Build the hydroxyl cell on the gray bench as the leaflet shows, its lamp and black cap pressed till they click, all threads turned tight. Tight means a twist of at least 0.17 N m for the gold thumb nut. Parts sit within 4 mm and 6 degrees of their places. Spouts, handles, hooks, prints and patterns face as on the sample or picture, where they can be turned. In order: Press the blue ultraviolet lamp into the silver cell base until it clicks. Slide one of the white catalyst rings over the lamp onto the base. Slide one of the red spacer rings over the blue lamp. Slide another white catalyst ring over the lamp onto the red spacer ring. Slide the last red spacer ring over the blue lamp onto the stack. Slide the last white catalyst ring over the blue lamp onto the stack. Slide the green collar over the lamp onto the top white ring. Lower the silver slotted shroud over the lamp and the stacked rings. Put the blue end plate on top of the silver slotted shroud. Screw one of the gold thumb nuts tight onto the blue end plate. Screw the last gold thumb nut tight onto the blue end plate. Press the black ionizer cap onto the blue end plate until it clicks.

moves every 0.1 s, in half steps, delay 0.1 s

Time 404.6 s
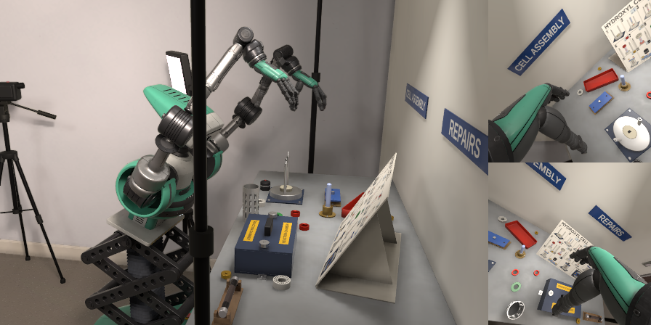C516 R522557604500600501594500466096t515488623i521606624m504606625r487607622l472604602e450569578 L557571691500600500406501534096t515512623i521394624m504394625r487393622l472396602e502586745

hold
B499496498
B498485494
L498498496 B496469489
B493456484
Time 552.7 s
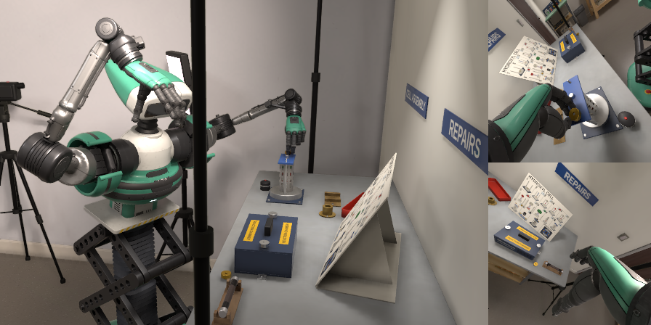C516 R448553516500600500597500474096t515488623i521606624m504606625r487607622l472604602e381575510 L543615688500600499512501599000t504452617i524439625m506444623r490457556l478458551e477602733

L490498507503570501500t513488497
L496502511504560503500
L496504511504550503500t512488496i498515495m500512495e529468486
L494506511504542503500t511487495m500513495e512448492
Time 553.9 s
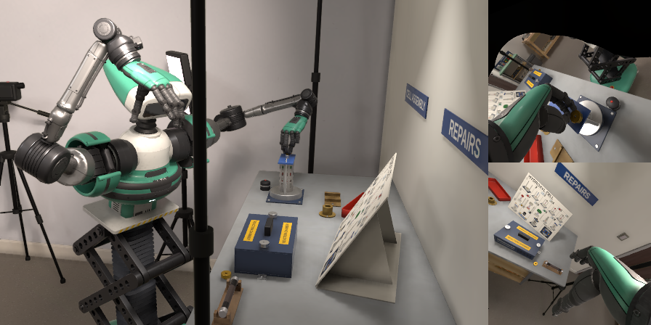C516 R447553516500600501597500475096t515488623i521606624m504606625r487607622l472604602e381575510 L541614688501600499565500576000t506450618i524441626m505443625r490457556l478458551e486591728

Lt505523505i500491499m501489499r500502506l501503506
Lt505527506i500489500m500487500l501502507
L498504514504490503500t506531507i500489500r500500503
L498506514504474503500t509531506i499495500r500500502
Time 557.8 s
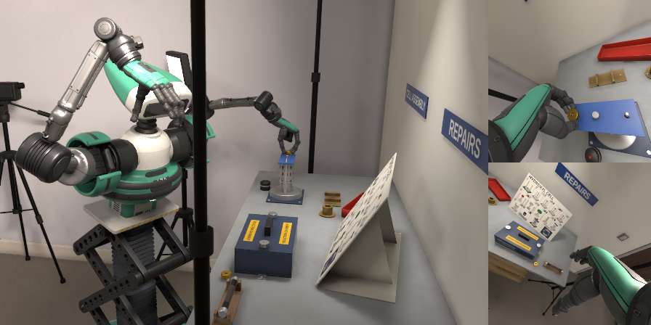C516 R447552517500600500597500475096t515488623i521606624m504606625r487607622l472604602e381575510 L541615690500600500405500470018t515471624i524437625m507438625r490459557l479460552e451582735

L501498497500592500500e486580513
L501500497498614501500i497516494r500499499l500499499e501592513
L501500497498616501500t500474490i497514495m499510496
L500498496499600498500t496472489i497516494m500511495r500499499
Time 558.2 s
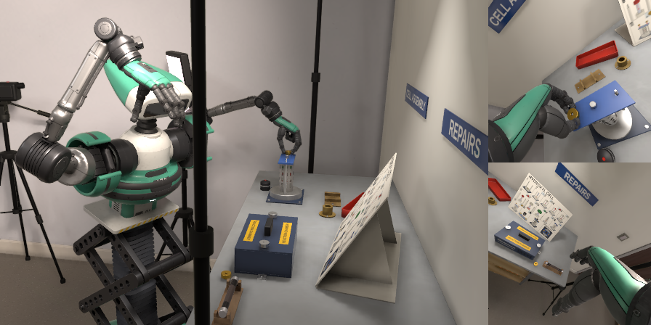C516 R447552517500600500597500475096t515488623i521606624m504606625r487607622l472604602e381575510 L541615690499600500404499529017t523469624i524436625m506440624r490458556l478459551e451597737

L497498495499582498500t492471488i497518493
L497498495500574500500t488472488i497519493m501508496e544524499
L498498501500572500500t487472489i498516495m500511495
L499498503500570500500t486473489i498515495e547502496
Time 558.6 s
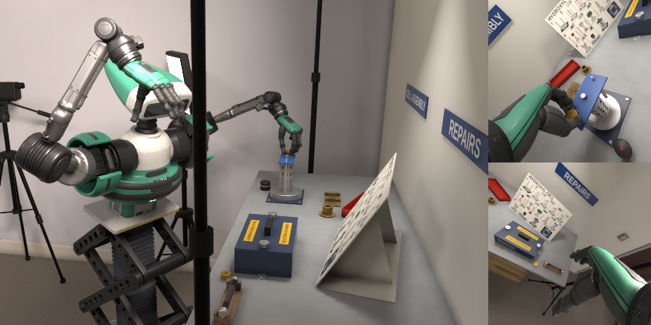C516 R447553517500600501597500475096t515488623i521606624m504606625r487607622l472604602e381575510 L541615689500600500431500573014t527467623i523438625m506439624r490457556l478458551e457601737

L503498507500568500500t486474489i499510497m499514494
L506500508500570500500t493475489i498510496m499513494
L509500509500570500500t494480490i499510496m499516493
L509500509500568500500
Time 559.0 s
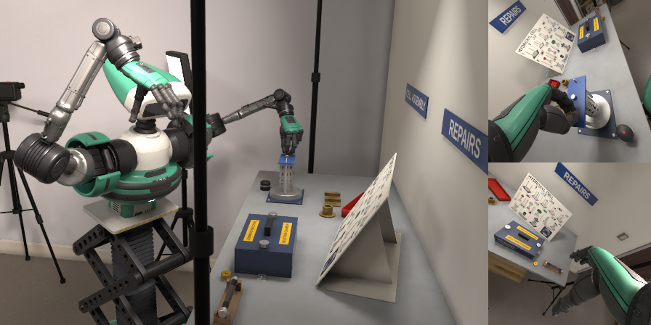C516 R447553516500600501597500475096t515488623i521606624m504606625r487607622l472604602e381575510 L540615688500600500480500598000t527456620i523444624m505439625r490457556l478458551e469601735

L508500507501568502500
L506500508501568502500
L506498508500566500500t489488495
L506498508502556499500
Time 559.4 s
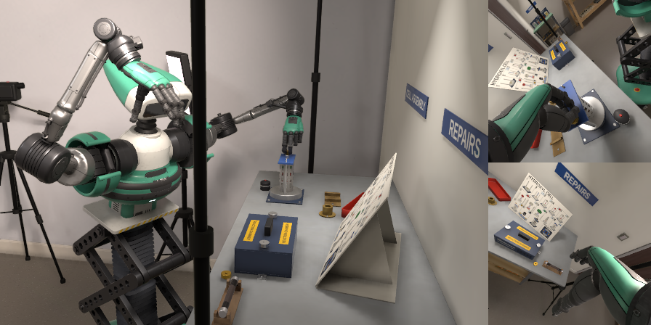C516 R447553516500600501597500475096t515488623i521606624m504606625r487607622l472604602e381575510 L540615689500600499522501598000t531450617i524443624m504442624r490457556l478458551e478600733

L506500508503546501500
L507502510503540501500t490491496i497513496m501512495e523472487
L505502511501528502500i497514495m501512495e512464492
L504502509503514501500i497516494e503476496
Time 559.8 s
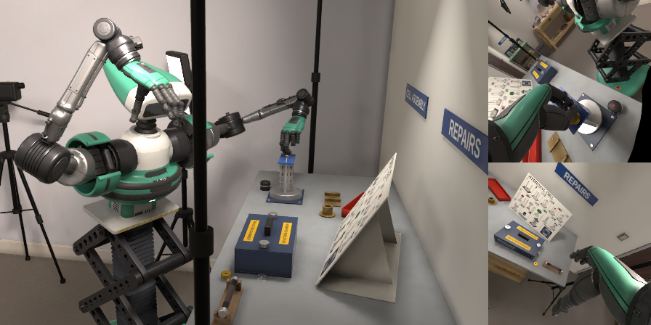C516 R447553516500600501597500475096t515488623i521606624m504606625r487607622l472604602e381575510 L541614688500600499557500582000t530445616i523441625m505444624r490457556l478458551e486596729

Lt490491496m500512494
Li498517494m499513494
hold
Lt495493497i498517494m499512494
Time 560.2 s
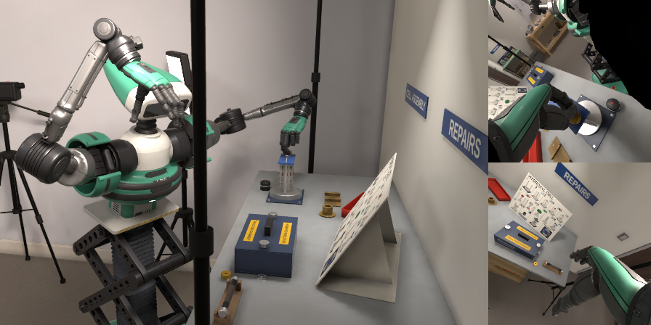C516 R447553516500600501597500475096t515488623i521606624m504606625r487607622l472604602e381575510 L541614688500600499560501580000t528445617i524440626m505445625r490457556l478458551e486595729

L503504512502496499500t493503501i498510496m500504496r500501502l500501501
Lt490520506i499498498m501492499r500501504l501502505
Lt489531508i500491500m501485501r500502508l500501506
L503504512503496501500t487535508i500491500m501485502l500501504
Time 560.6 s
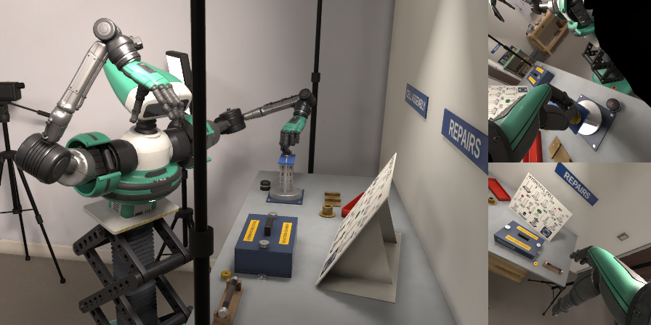C516 R447553516500600501597500475096t515488623i521606624m504606625r487607622l472604602e381575510 L541614688500600499559500580000t526446616i523438625m505441623r490459559l478460554e485595729

L506506508503486501500t486539508r500500504
L507512506503466501500t488537506m500497501r500500502l500500502
L507514506503430501500t489536504m501500500r500500502l501500502
L505516506503398501500t489535503m500501500
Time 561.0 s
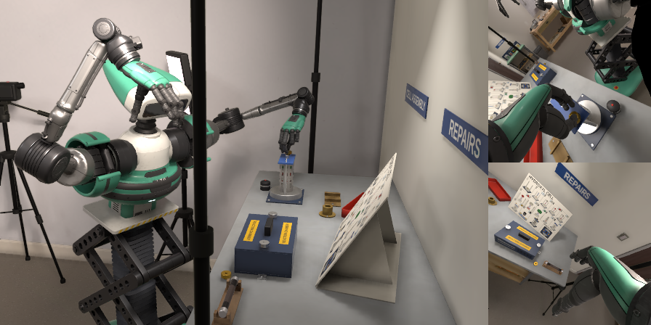C516 R447553516500600501597500475096t515488623i521606624m504606625r487607622l472604602e381575510 L540613689500600500546500589021t517466621i524430625m506429626r490460565l478460558e480594731

L504518509501384502500t491532502l501500501
L501504506499380498500t502495501
L496498502501380497500t506482501l500501501e390480514
L497496499501390497500t506481500
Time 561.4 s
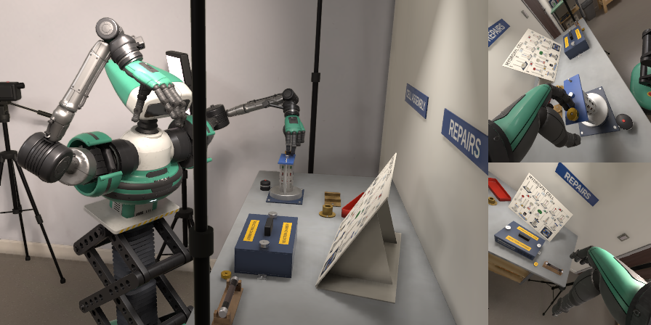C516 R448552517500600500597500475096t515488623i521606624m504606625r487607622l472604602e381575510 L542615690500600500470500595047t510492625i524430625m506430626r490460566l479460559e459590736

L499498498499430498500
hold
hold
L501500502500498500500t501498500i500503500m500504500
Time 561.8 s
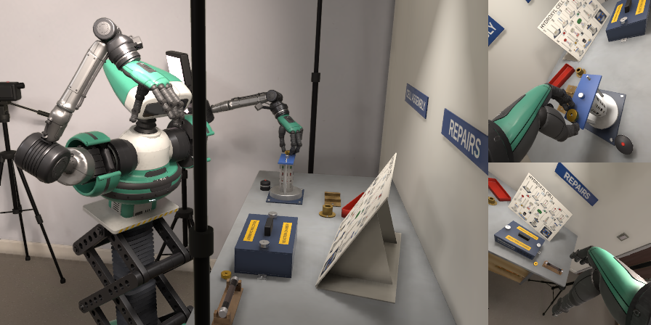C516 R447553517500600500597500475096t515488623i521606624m504606625r487607622l472604602e381575510 L541615689500600500435500576032t514477624i524430625m506430626r490460566l478461560e452588736

Lt501496500i500505500m500506500
L498498501500500500500i500505500m500506500
Lt500496500i500505500m500506500
Lt500496500i500501500m500501500
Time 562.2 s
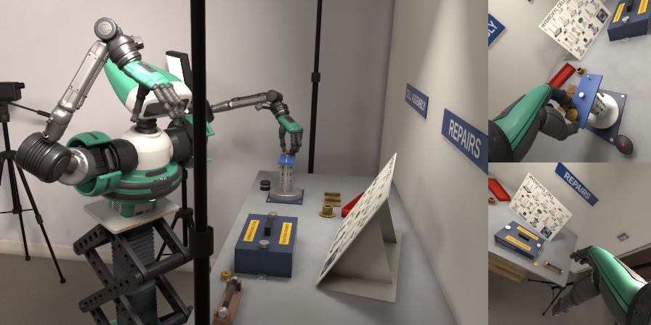C516 R447553517500600500597500475096t515488623i521606624m504606625r487607622l472604602e381575510 L541615690500600500434500576024t515474624i524434626m506435626r490460566l478461560e452588736

Lt500496500m500500499
L498500501t500493499i499505499m500505498
Lt501482495i499511497m500511496r500500497l501499498
Lt503472489i498517494m499516493
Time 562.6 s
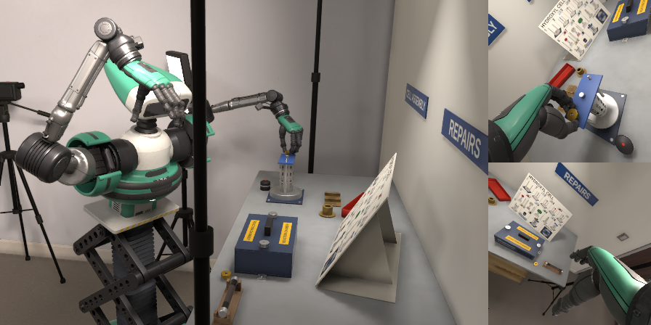C516 R447553517500600500597500475096t515488623i521606624m504606625r487607622l472604602e381575510 L541615690500600500435500576021t515472625i524435626m506436626r490460566l478461560e452588736

Lt504471488m499516493r500500497l501499497
Lt504470488i497517494m499517493r500500497
Ll500500498
Lr500500497l500500498
Ll500500498
Lr500499497l500499498
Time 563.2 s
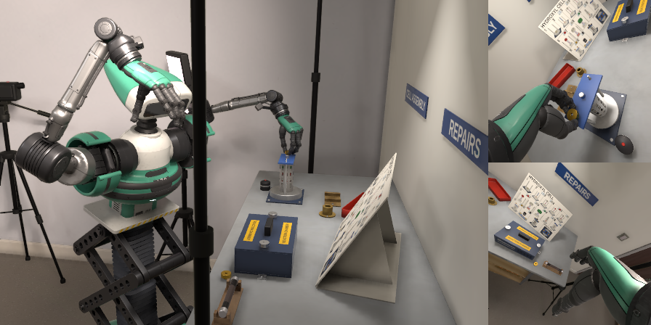C516 R448553517500600500597500475096t515488623i521606624m504606625r487607622l472604602e381575510 L541615690500600500435500576018t515470624i524437625m505438626r490460560l479460554e452588736

hold
Lr500499498l500499498
hold
L498500501r500499498l500499498
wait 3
L497500499500504500500
L497500499500528500500
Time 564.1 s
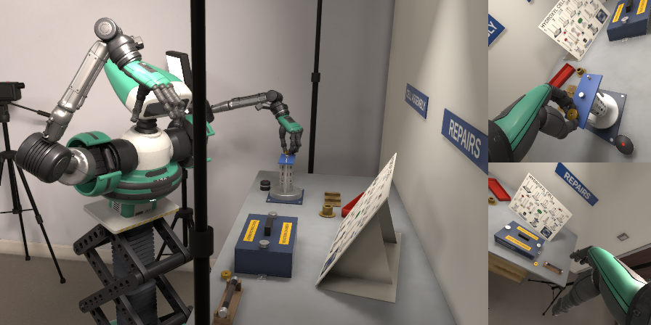C516 R448553517500600500597500475096t515488623i521606624m504606625r487607622l472604602e381575510 L541615690500600500435500576018t515470624i524437625m505438626r490458556l478458551e452588736

L497500499500556500500
L500502500500572500500
L497500499501576502500
L497500499501576502500
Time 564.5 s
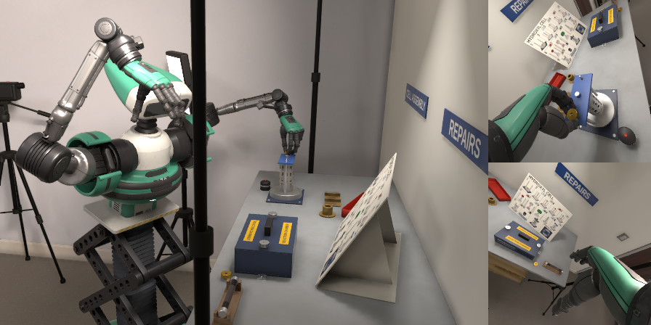C516 R448553517500600500597500475096t515488623i521606624m504606625r487607622l472604602e381575510 L542615690501600500467500594017t520470624i524437625m505440625r490458556l478458551e462592736

L495500498501578502500t496471488i497518494m501513494r499499500
L493500499498578501500
L494500501498578501500t490472488m501511494
L496500502500578500500t488473489
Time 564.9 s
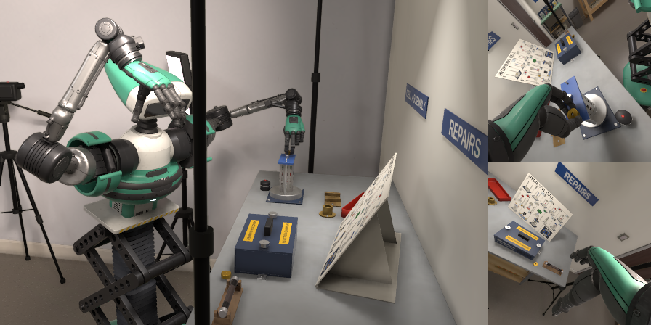C516 R448553517500600500597500475096t515488623i521606624m504606625r487607622l472604602e381575510 L541615689500600499518500598014t526468623i523438625m505440625r490457556l478458551e476593733

L501500502501572502500t487474489i498516494m501514493
L504498500500548500500t487476489i499512495m500517492
Lt494476489m500516492
hold
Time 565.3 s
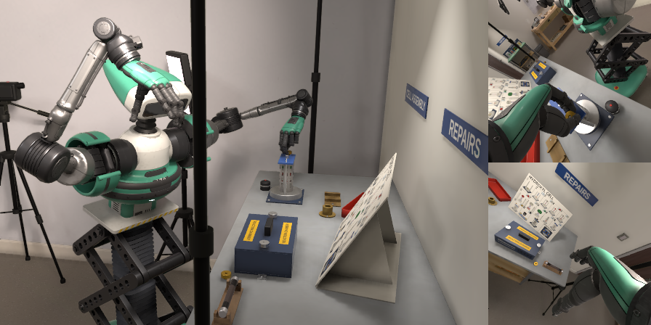C516 R447552517500600500597500475096t515488623i521606624m504606625r487607622l472604602e381575510 L539615690500600500556500583003t524459621i523445623m505438626r490457556l478458551e483594730

L512500497t495483492i498507497
hold
Lt495488495i498505498m500514493
Lt493501500i500497500m500505496r500500503l500500502
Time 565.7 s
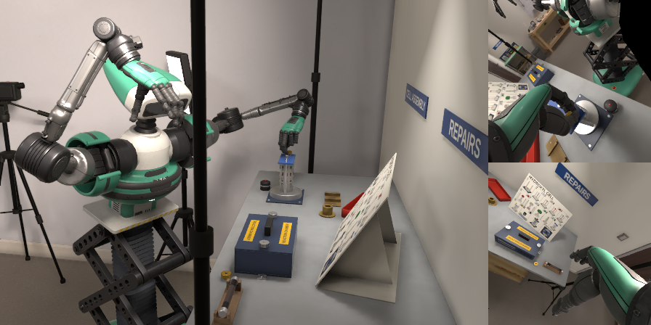C516 R447552517500600500597500475096t515488623i521606624m504606625r487607622l472604602e381575510 L540615690500600500556500583000t526457620i523445623m506438626r490457556l478458551e484594730

Lt491517505i501488502m500495499r501503505l501503505
Lt490522506i501485502m500492500r500502505l501504506
Lt488526506i500487502m501491501l501502506
Lt486528505i500494501m501495501r500500502
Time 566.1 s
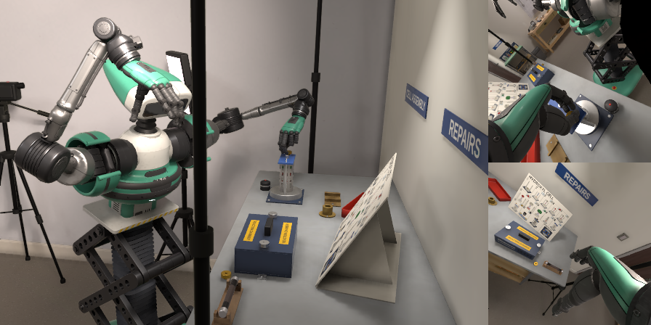C516 R447552517500600500597500475096t515488623i521606624m504606625r487607622l472604602e381575510 L540614690500600500556500583017t526464622i524432625m506432625r490460561l479461556e484594730

Lt486517500i500499500m500499500r500500502
L500500500t496502500r500500502
Lt501494500r500500502
Lt504492500r500500502
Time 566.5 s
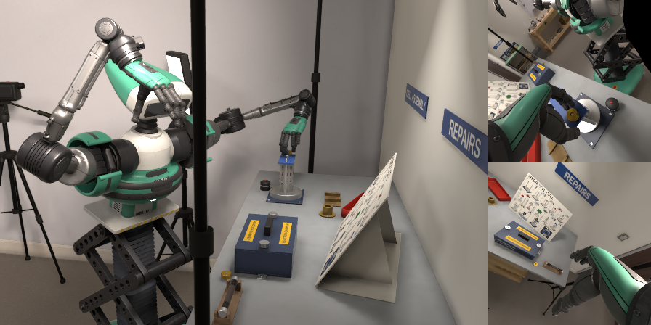C516 R448553517500600500597500475096t515488623i521606624m504606625r487607622l472604602e381575510 L541615689500600500556500583042t511486624i524429626m506429625r490459564l479461559e484594730

Lr500500502
L500500500500492500500i500501500
L500500500500454500500t501498500m500501500
L500500500502412499500
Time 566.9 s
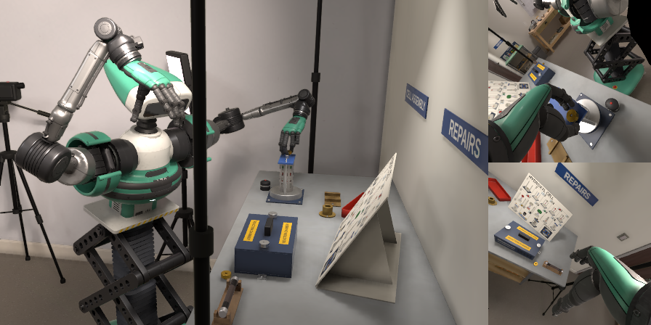C516 R448553517500600500597500475096t515488623i521606624m504606625r487607622l472604602e381575510 L541615689500600500555500584034t515478625i524429626m506429625r490460566l479461559e484594730

L499500503502388499500t500499500
L496498502500382500500e393490526
L498498501499382498500
L500498500499388498500t500497500i500503500m500503500
